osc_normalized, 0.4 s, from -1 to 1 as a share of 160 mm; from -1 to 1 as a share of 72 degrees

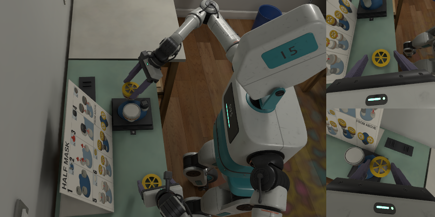R 504 -214 973, 53 21 -82, 38 -93 1, 76. L 382 166 896, 16 -61 -78, -97 -26 0, 98. Camera 480 571 1975, -10 -57 -82, -99 -1 13

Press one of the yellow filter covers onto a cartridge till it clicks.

[0.001, 0.001, -0.057, 0.000, 0.000, 0.000, -0.05, 0.019, -0.045, -0.110, 0.000, 0.000, 0.000, -0.53]
